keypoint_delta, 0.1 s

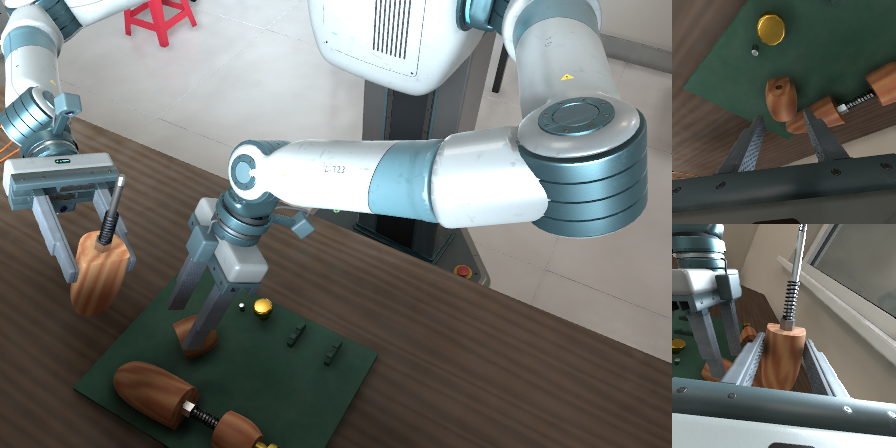R -282 561 439, 51 19 -84, -75 -38 -54, 57. L -200 681 436, -48 84 -25, 46 0 -89, 60. Base. Camera 748, 0 74 67, 100 -1 0

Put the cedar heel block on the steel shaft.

R500500500493496494508503505 L500524499 B500500500
